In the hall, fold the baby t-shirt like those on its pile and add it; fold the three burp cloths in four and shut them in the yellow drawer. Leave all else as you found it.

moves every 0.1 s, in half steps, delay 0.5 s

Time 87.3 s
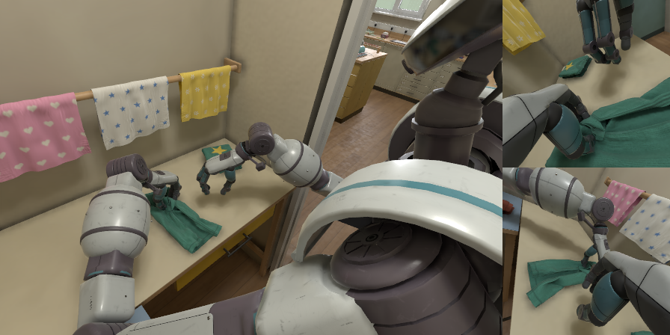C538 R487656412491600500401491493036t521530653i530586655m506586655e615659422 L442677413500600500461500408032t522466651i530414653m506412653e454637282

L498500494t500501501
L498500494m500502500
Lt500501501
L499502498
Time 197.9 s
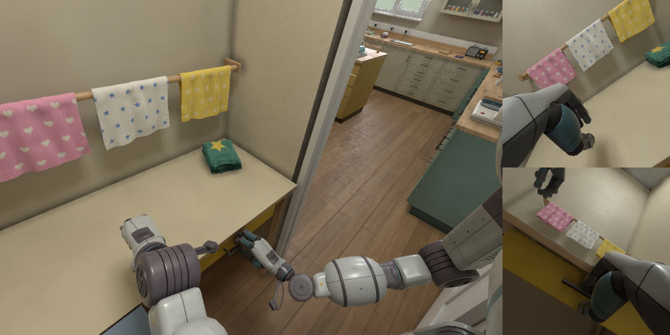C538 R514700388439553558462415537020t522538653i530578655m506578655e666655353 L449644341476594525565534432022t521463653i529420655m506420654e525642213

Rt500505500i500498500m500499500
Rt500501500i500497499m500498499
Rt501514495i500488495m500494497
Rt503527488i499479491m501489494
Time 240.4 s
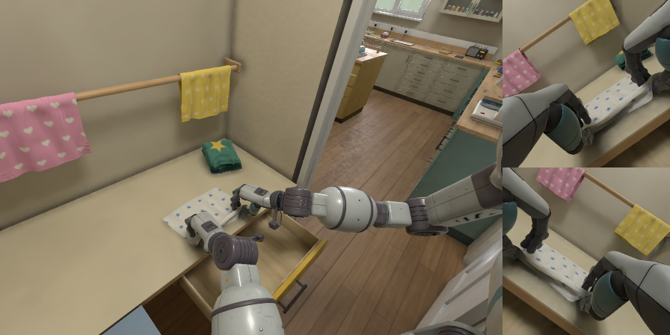C538 R510674409470593523427462557028t522535653i530583654m505583654e661644388 L478675375475593528562537431029t521466653i530416654m506416654e533650230

R498478501494476487500 L489478523484522490500
R494488500495474488500 L480486544484526490500
R490490498494472490500 L475490562485528489500
R488492495494470490500 L471490573485528489500
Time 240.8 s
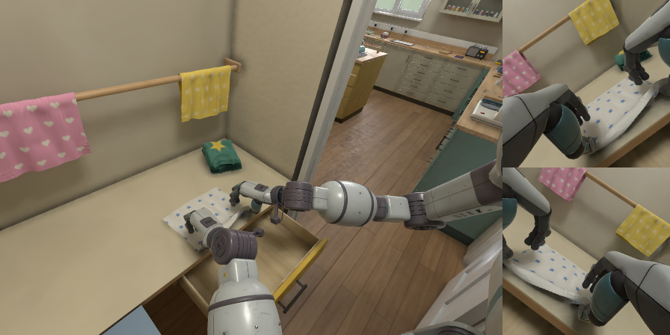C538 R511669409474595519423468556037t521529653i530586654m505587655e660640396 L479669374480595524562531428036t521471653i530414654m506413655e526647231

R485490492494470490500 L471492573486528491500
R485494489494470490500 L474494568488528492500
R484496490495470491500 L481498557489528494500
R485498489496470493500 L484498549493530495500
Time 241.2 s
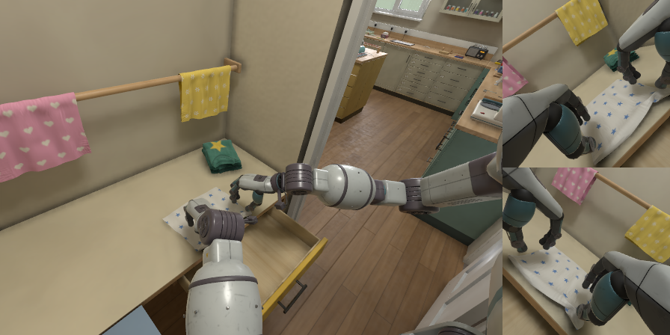C538 R511665408481597511413478544036t522530653i530586654m505587655e658632407 L476665381489598515551519416036t521471653i530414654m506413655e509640241

R485498489496470493500 L487500543497532497500
R484500490498470494500 L489500542499532498500
R482502492499468496500 L489502539497532500500
R481502490500468497500e471470528 L491502535497532500500
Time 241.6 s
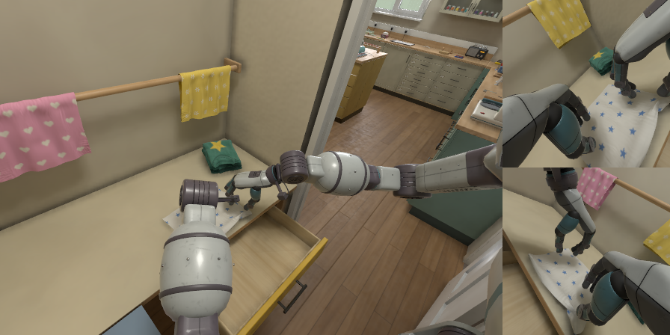C538 R508664406487599504404486524036t522530653i530586654m505587655e653625416 L471664395497600506533507406036t521470653i530414654m506413655e497632257

R479502489500470497500 L492504533499532498500
R478504487499470496500 L495502531499532498500
R480504486499468496500 L495504525499532498500
R479502489499468496500 L494502521500530500500
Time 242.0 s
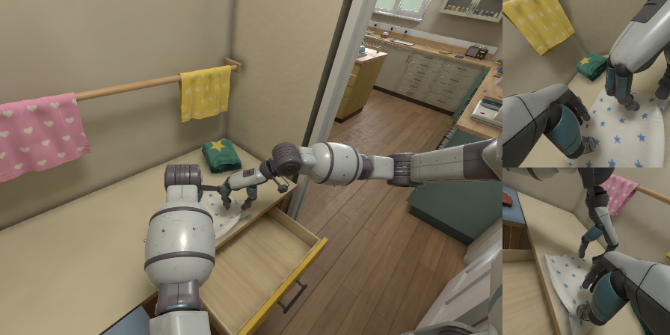C538 R505664404492600501400492503036t522530653i530586654m505587655e647619422 L469664404499600503511503401036t521470653i530414654m506413655e491625267

R482502489500470497500 L497502518500530500500
R481502487500470497500 L500502516500532500500
R482502486500470497500 L501502513500532500500
R484502488500470500500 L501502513502532499500
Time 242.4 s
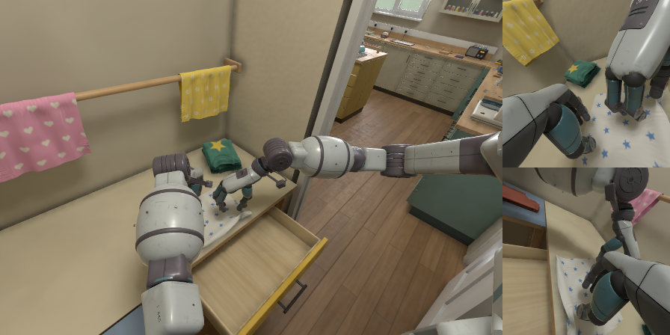C538 R501665401494600500402495480036t522530653i530586654m505587655e640614426 L467665411500600501487501401036t521470653i530414654m506413655e488620277

R484502488500470500500 L499502511502532499500
R484504485500470497500 L499500511500530500500
R484502488502472499500 L501500510500528500500
R487502488500476500500 L500500506500526500500
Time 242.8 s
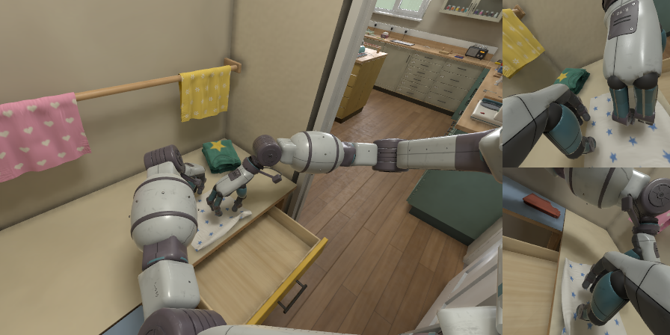C538 R497665398497600499409497458036t522530653i530586654m505587655e632611428 L467665414500600501464501407036t521470653i530414654m506413655e487616284

R491502489500480500500 L501504502500522500500
R492500494502484499500 L500500503500516500500
R495500497502488499500 L498498501500510500500
L500500500
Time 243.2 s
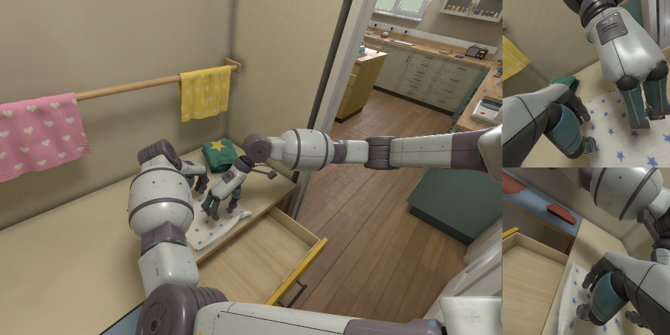C538 R494666396498600499421498439036t522530653i530586654m505587655e624610427 L467666417500600501444501417036t521470653i530414654m506413655e486611292

hold
hold
hold
R500500500
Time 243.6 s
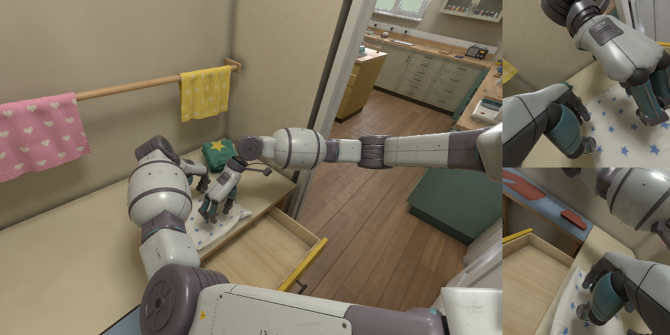C538 R492666394498600499431498428036t522530653i530586654m505587655e619609427 L467666417501600502432502426036t521470653i530414654m506413655e486609297

L500502500
R500504500 L500506500
R502510499 L500510500
R504516499500498500500 L501516502
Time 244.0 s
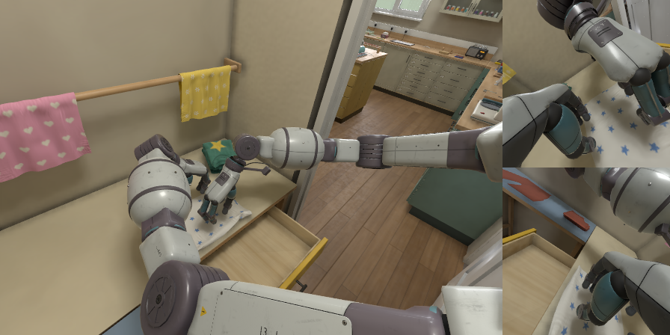C538 R492666394498600499432498427036t522530653i530586654m505587655e619609427 L467666417501600502432502427036t521470653i530414654m506413655e486609297

R506520500 L501520502
R506522500 L500524500502498499500e503502500
R506524500498498501500 L500524500e502502499
R504522499 L502524499
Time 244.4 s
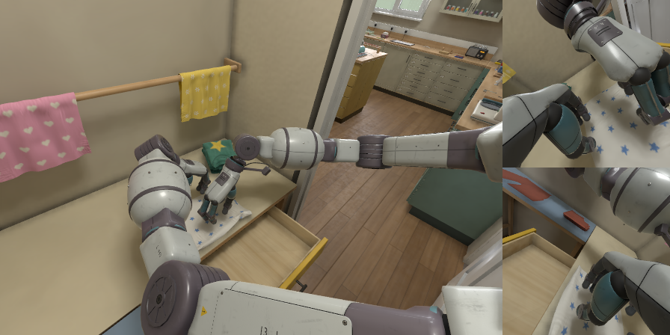C538 R492667394499600499431498427036t522530653i530586654m505587655e619610426 L467667417501600501432502427036t521470653i530414654m506413655e487609297

R504524499 L503526500500498500500
R506522500500498500500 L500524500
R504520502 L500520500500498500500
R504518502 L500518500
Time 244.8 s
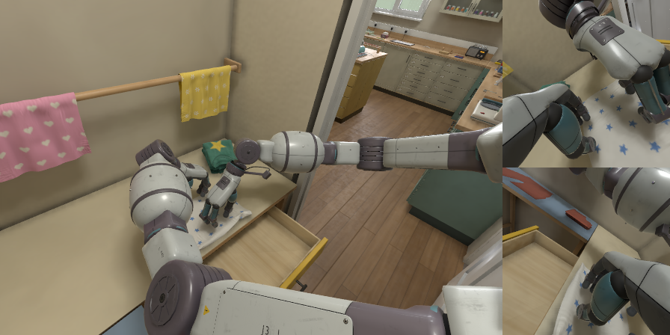C538 R493671394498600499433498426036t522530653i530586654m505587655e620611425 L467671418501600502432502426036t521470653i530414654m506413655e487610297

R504514499 L500514500
hold
hold
Rt501499500
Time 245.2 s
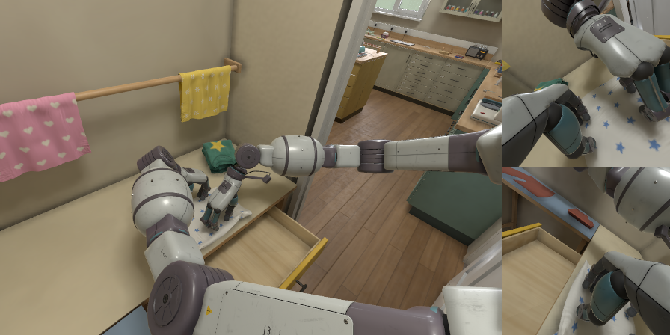C538 R494676394498600498433497425036t522530653i530586654m505587655e620613424 L468677418501600502433502426036t521470653i530414654m506413655e489611298

hold
Rt501501500i500499500m500497500 Lt500498500i500501500m500502499
Rt501504500i500496500m500494499 Lt500495500i500504500m500506499
Lm500505500
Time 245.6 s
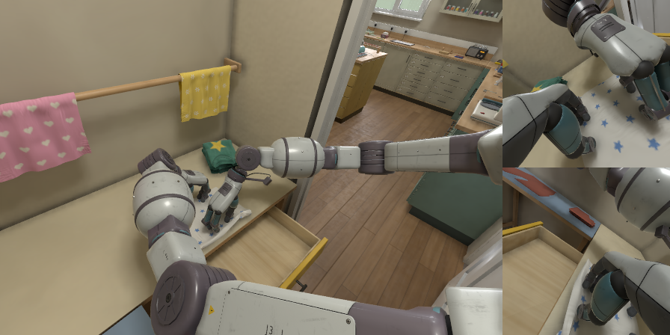C538 R495677394498600499433498425036t520531653i530586654m505587655e621613424 L468678417501600502433502425036t521470653i530414654m506413655e489611298

Rt501504500i500495500m500495500 Li500504500m500504500
Rt501505500i500495500m500496500 Lt501496500i500504500m500504500
Ri500495500m500496500 Lt501496500i500504500m500505500
Rt501505500i500495500m500495500 Lt500495500i500504500
Rt501506500i500495500m500495500 Lt500495500i500504500m500504500
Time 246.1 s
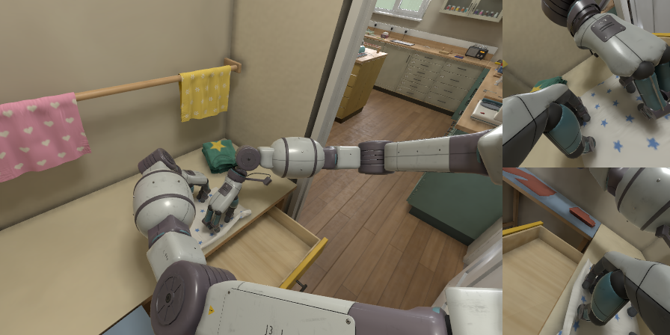C538 R495677394498600499433498425030t520532653i530583654m505582654e621613424 L468678417501600501433502425030t521468653i530417654m506418654e489611298

Rt501506500i500495500m500495500 Lt500495500i500504500m500505500
Rt501506500i500495500m500495500 Lt500495500i500504500
Rt500507500i500495500m500495500 Lt500495500i500504500m500505500
R497506500t500507499i500494500m500495500 Lt500494500i500505500m500505500
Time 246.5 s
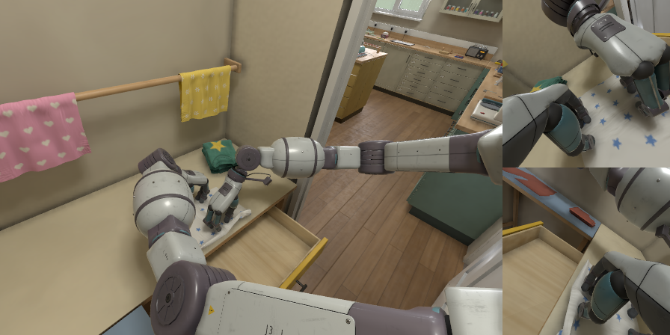C538 R495677394499600499433498425023t521534653i530578655m505577654e621613424 L468678417501600501433502425022t521465653i530422654m506423654e489611298

Rt500508499i500494500m500495500 Lt500494500i500505500m500505500
Rt500508499i500494500m500495500 Lt500494500i500505500m500505500
Ri500493499m500495500 Lt500494500i500505500m500505500
Rt500506500i500493499m500495500 Lt500493499i500505500m500505500
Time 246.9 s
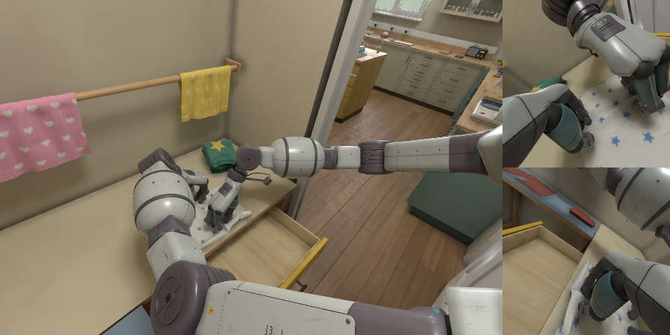C538 R495677394498600499433498425012t521538654i530572655m505570654e621613424 L468678417501600502433502425012t521460654i530426654m506428654e489611298

Rt500506500i500497499 Lt500493499i500506500m500505500
Rt502516495i499488496m501495497 Lt500494500i500506500
Rt504530488i498478491m501489494 Lt500495500
Rt505541480i498469485m502484491 Lt500497499
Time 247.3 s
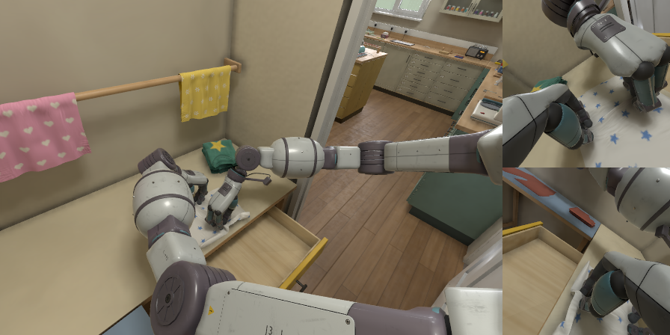C538 R494677393498600498433497425000t521545654i530566655m505564655e620613424 L468678417501600502433502425001t521454654i530432655m506435655e489612298

Ri496471486 Lt502483494i499512496m500506497
Ri493473487m503486493 Lt504469486i498521491m501510494
Ri496472486m503490495 Lt505461481i498527487m501513493
Lm501512493
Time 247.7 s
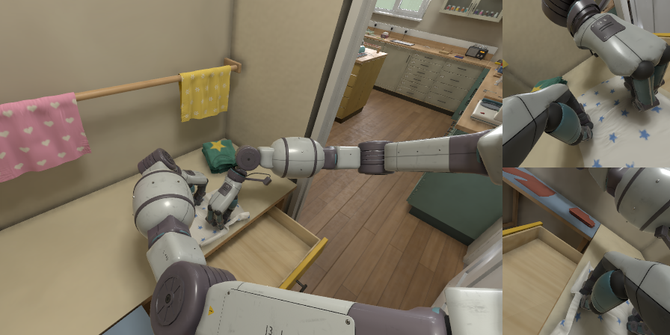C538 R495677394498600498433497425000t522546654i532564656m505564655e621613424 L468678417501600502433502425000t521451655i530437655m506438655e489612298

Rm503490494
Rt506540481
Ri497471486
R500504500
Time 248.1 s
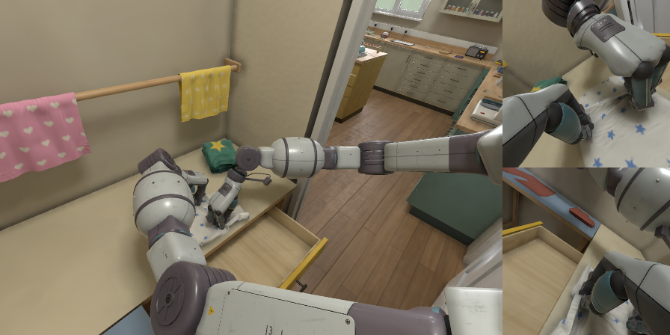C538 R495677394498600498433497425000t521547654i531564655m504558653e621613424 L468678417501600502433502425000t521447653i532439655m507441654e489612298

hold
hold
hold
hold
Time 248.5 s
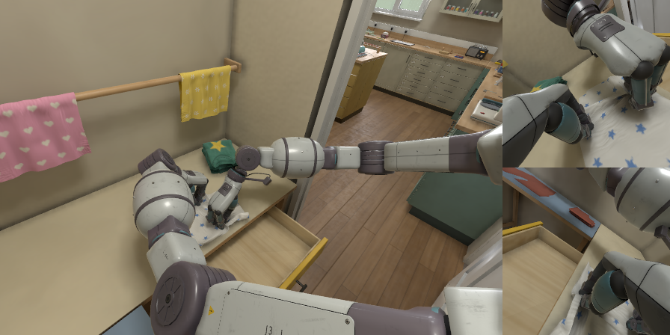C538 R495677394498600498433497425000t520547654i530564655m504558653e621613424 L468678417501600502433502425000t519446653i531438655m504442653e489612298

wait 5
L497502497
L495502494
L491502492
L491502492
L489502491
L491502489
L492502491
L495500494
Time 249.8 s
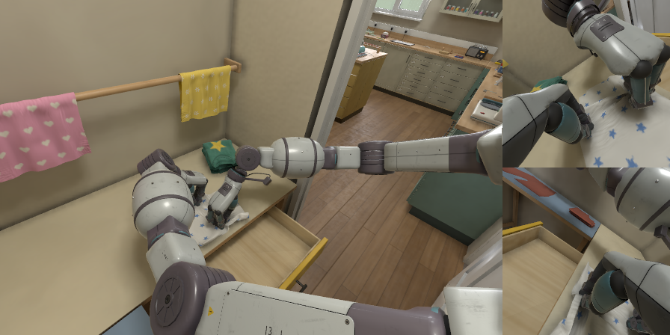C538 R495677394498600498433497425000t520547654i530564655m504558653e621613424 L467678417501600502433502425000t519446653i530438655m504442653e489612297

L497494497
L499488498
hold
hold
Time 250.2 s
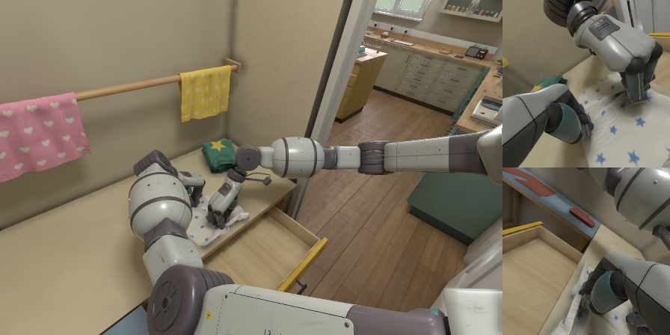C538 R495677394498600498433497425000t520547654i530564655m504558653e621613424 L465678415501600502433502425000t519446653i530438655m504442653e488612296

hold
Lt502502501i499498500m501494502
L498500501m500494501
L501498502t502507501i500490502m501490502
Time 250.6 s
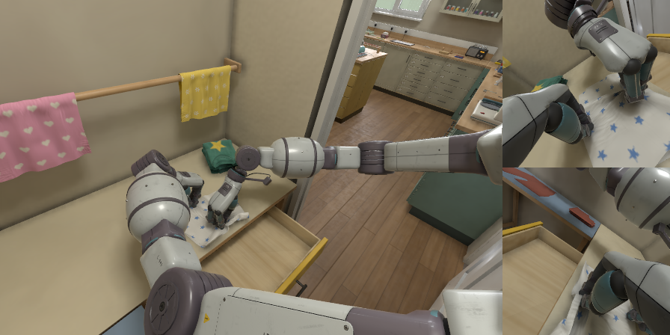C538 R495677394498600498433497425000t520547654i530564655m504558653e621613424 L464676414501600502433502425000t519446653i530438655m504442653e488611295

L501496502t501517501i500484501m500482502
L504494502t502522500i500484499m501476500
L504490502t500520499i500480499m501483499
L505490503498500501500t500512499i500488499m501488499
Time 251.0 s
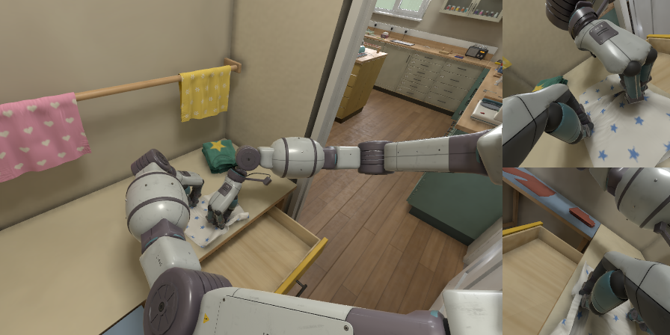C538 R495677394498600498433497425000t520547654i530564655m504558653e621613424 L464676414501600502433502425000t520448653i530435655m505438654e488611295

L505494503
L510494505498500501500
L510496505498500501500
L508498503498500501500
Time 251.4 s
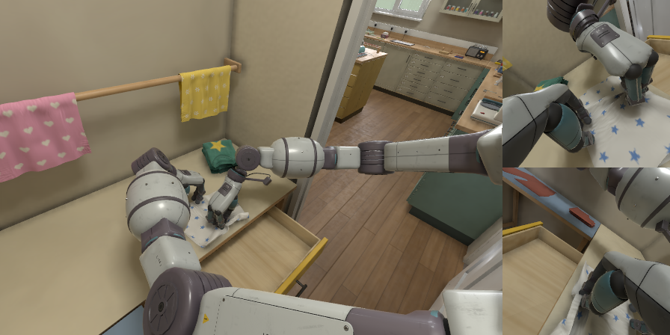C538 R495677394498600498433497425000t520547654i530564655m504558653e621613424 L465675414501600502433502425032t521469654i530417655m506415655e487611295

L507500505498500501500
L507502505
L508502506
L508502503
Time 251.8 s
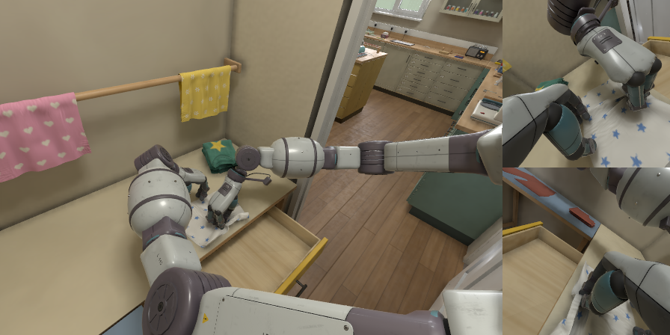C538 R495677394498600498433497425000t520547654i530564655m504558653e621613424 L467673415500600501433501425043t521474653i530410655m506410655e487611295

L505502503
hold
hold
hold
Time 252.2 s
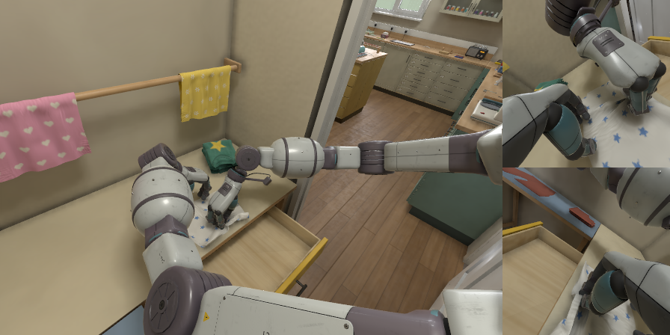C538 R495677394498600498433497425000t520547654i530564655m504558653e621613424 L468673416500600500433500425043t521474653i530410655m506410655e488611295

L504502499t500502500i500497500m500498500
L507504499t500505500i500495500m500495500
L510506496i500495500
L511508498
L509512498
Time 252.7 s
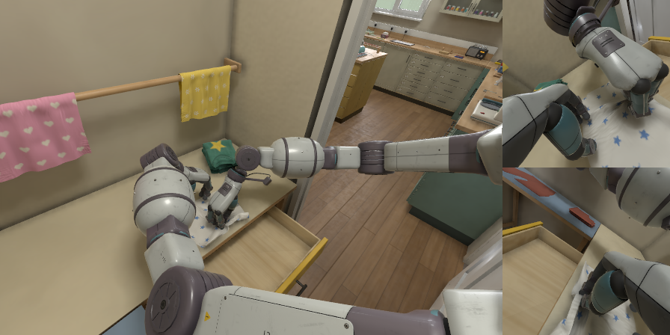C538 R495677394498600498433497425000t520547654i530564655m504558653e621613424 L469673416500600500433500425043t521474653i530410655m506410655e488612295

L506514498
L502516499
L502516499
L500514500
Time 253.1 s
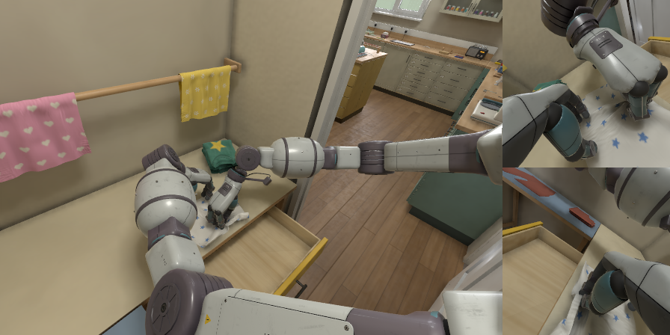C538 R495677394498600498433497425000t520547654i530564655m504558653e621613424 L471674416500600500433500425053t521479653i530405655m506405655e489613294

L500510500
hold
L500506500
hold
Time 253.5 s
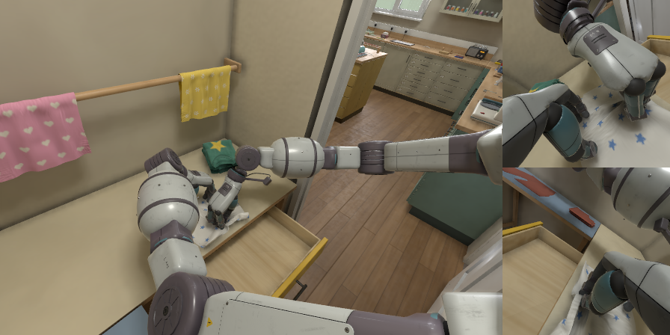C538 R495677394498600498433497425000t520547654i530564655m504558653e621613424 L472677415500600500433500425053t521479653i530405655m506405655e490614294

hold
Lt501495500i500504500m500503500
Lt500493500i500505500m500505500
Li500506500
Lt500495500i500506500m500505500
Lt500496500i500506500m500505500
Lt501496500i500506500m500505500
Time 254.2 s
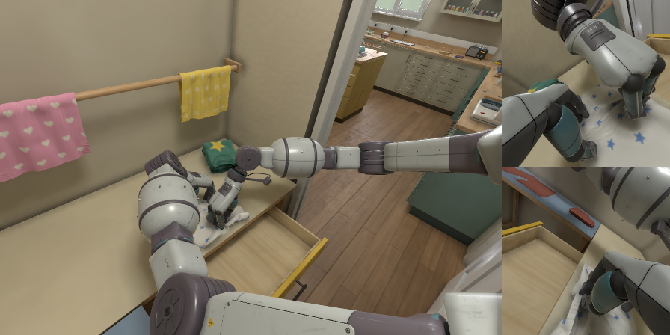C538 R495677394498600498433497425000t520547654i530564655m504558653e621613424 L472678415500600501433500425053t521479653i530405655m506406654e490614294

Lt500495500i500506500m500505500
Lt500495500i500506500m500505500
Lt500495500i500507500m500505500
L497506500t500495500i500507500m500505500
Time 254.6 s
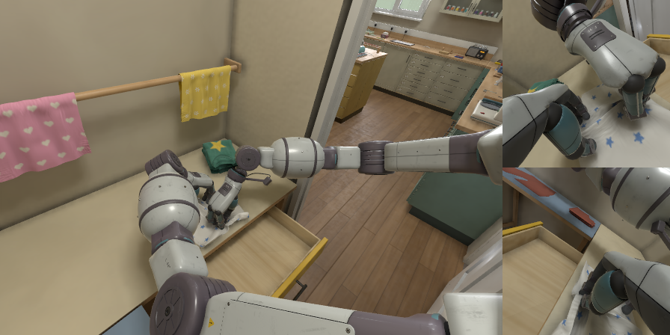C538 R495677394498600498433497425000t520547654i530564655m504558653e621613424 L472678415500600500433500425040t521473653i530412655m506412654e490614294

Lt500495500i500507500m500505500
L497506500500500500500t500495499i500507499m500505500
Lt500494500i500508499m500505500
Lt500495500i500507500m500505500
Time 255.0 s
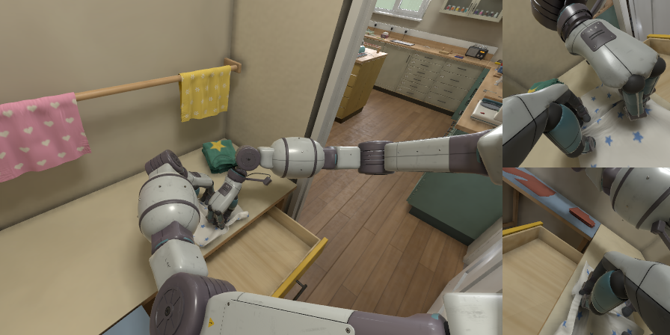C538 R495677394498600498433497425000t520547654i530564655m504558653e621613424 L472678415500600500433500425030t521468654i530418655m506418654e490614294

L500504500t500495500m500505500
Lt500494500i500506500m500505500
Lt500494499i500507499m500505500
Lt500494500i500508499m500505500
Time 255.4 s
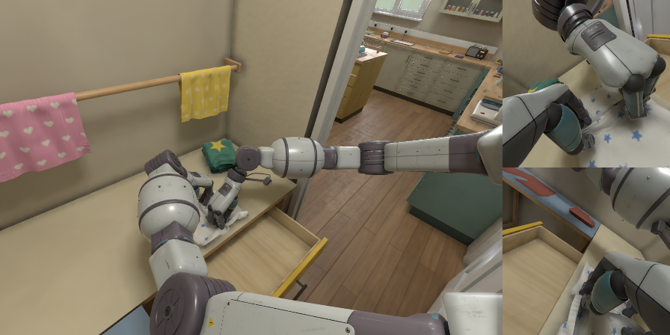C538 R495677394498600498433497425000t520547654i530564655m504558653e621613424 L472678415500600501433501425017t521463653i530426655m506425654e490614294

Lt500494500i500507499m500505500
Lt500494500i500506499m500505500
Lt500498499m500505500
Lt501489497i499508498m500503499
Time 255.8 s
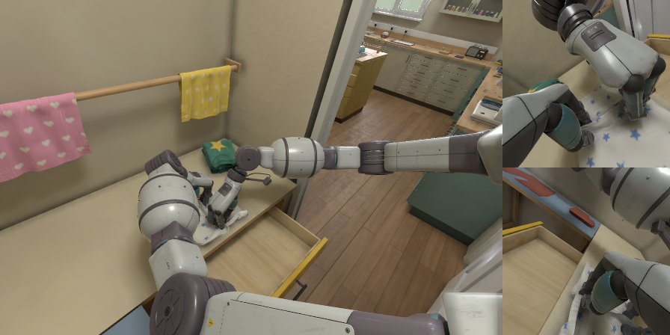C538 R495677394498600498433497425000t520547654i530564655m504558653e621613424 L472678415500600501433500425006t521458654i530432655m506431655e490614294

Lt503474491i499517493m500507496
Lt505461483i498525488m501511493
Lt505458480i497528486m501511493
Lt505459481
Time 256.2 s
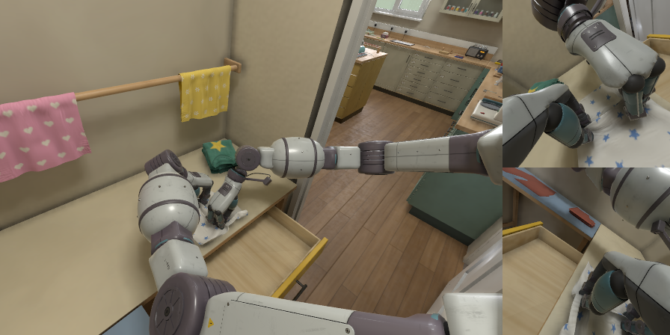C538 R495677394498600498433497425000t520547654i530564655m504558653e621613424 L472678415500600501433500425000t521456655i530436655m506436655e490614294

hold
hold
R500498500 L498498501
R500490500 L498490501
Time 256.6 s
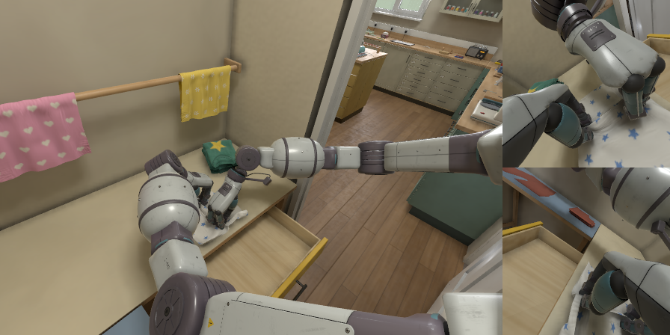C538 R495677394498600498433497425000t520547654i530564655m504558653e621613424 L472678415500600500433500425000t521454654i531436655m506439653e490614294

R498478501 L498478501
R498468501502502499500 L500470500500502500500
R502462499e499478514 L502464499
R502460499500502497500e499478517 L502462499499502498500
R500456500502502499500 L499458498499502498500
R500458500500502497500 L500460500499504498500
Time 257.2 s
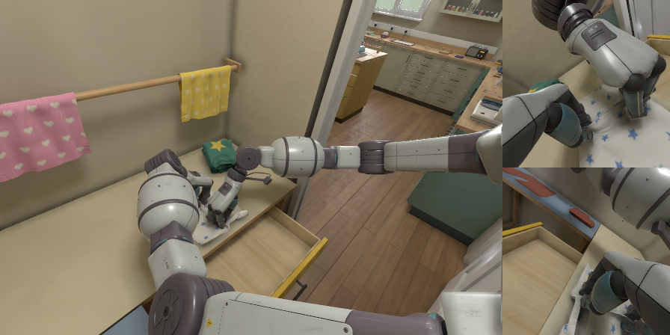C538 R494675394498600498433497425000t520547654i530564655m504558653e621613424 L472676416500600501433500425000t521453654i531436655m506439653e489614294

R502454499 L500456500
R502452499 L502454499e485482495
R506456495 L506460495
R508458493 L509460495
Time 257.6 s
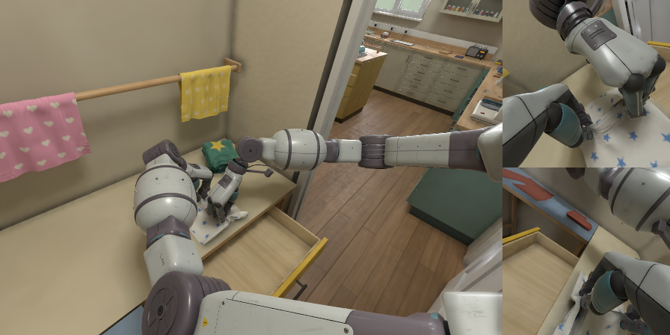C538 R495666394499600500432499427000t520547654i530564655m504558653e621608428 L472667415500600500432500427000t521453654i531436655m506439653e487612293

R508456493 L509458492
R510458494 L509458492
R509462492 L509464492
R509470492 L510470494
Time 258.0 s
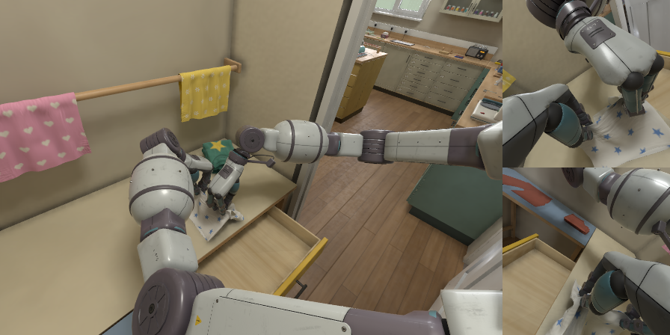C538 R495656393500600500432500427000t520547654i530564655m504559653e621605430 L472658415500600500431500427000t521453654i531436655m506439653e484608292

R506476495 L508478493
R505484496 L505484496
R503492497
hold
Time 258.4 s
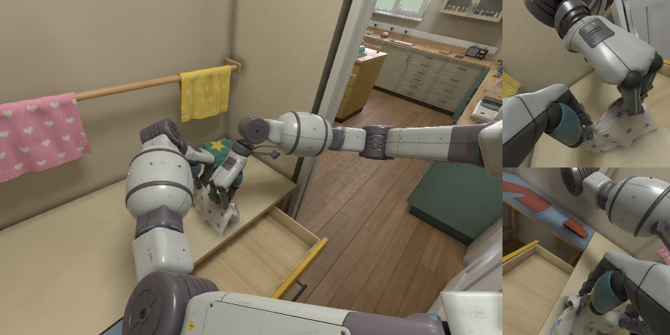C538 R497647392500600500432500427000t520547654i530564655m504559653e622602432 L474649414500600500431500427000t521453654i531436655m506439653e482607290

hold
L500500500
hold
hold
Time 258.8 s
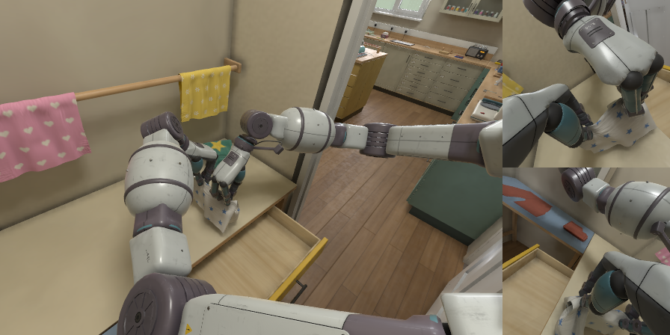C538 R498643391500600500432500427000t520547654i530564655m504559653e622601433 L475645413500600500431500427000t521453654i531436655m506439653e481607289

L502500499
hold
hold
hold
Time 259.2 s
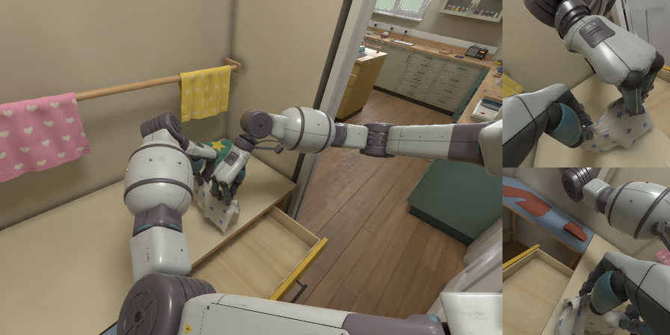C538 R498643391500600500432500427000t520547654i530564655m504559653e622601433 L475645413500600500431500427000t521453654i531436655m506439653e481607289

hold
hold
hold
hold
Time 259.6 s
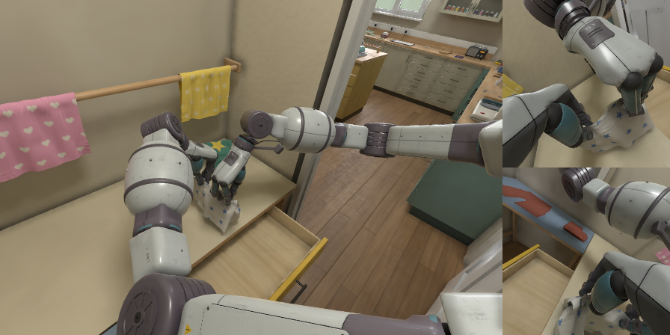C538 R498644391500600500432500427000t520547654i530564655m504559653e622601433 L476645413500600500431500427000t521453654i531436655m506439653e481607289

hold
hold
hold
hold
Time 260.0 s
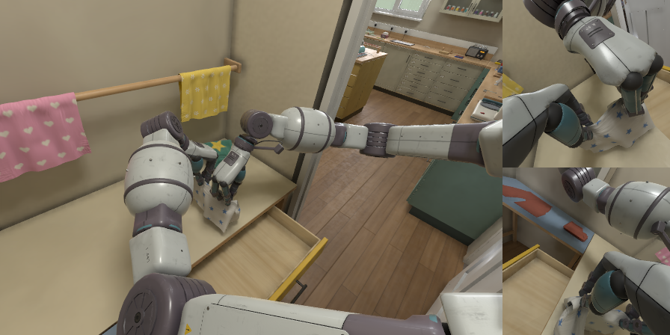C538 R498644391500600500432500427000t520547654i530564655m504559653e622601433 L475645413500600500431500427000t521453654i531436655m506439653e481607289

hold
hold
hold
hold
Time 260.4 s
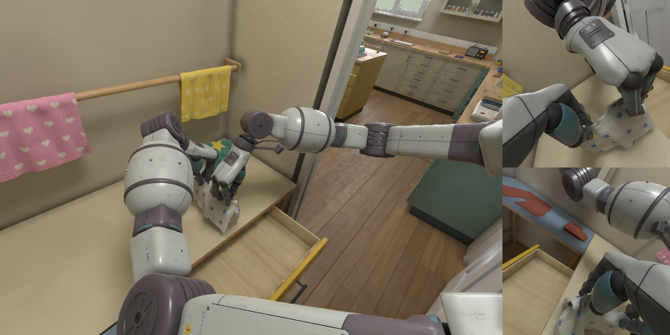C538 R498644391500600500432500427000t520547654i530564655m504559653e622601433 L476645413500600500431500427000t521453654i531436655m506439653e481607289

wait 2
R506498495 L507498496
R513496491 L513496491
R522494486 L522496486
R530494482 L530496482
R537494478 L537496478
R543494476 L541496474
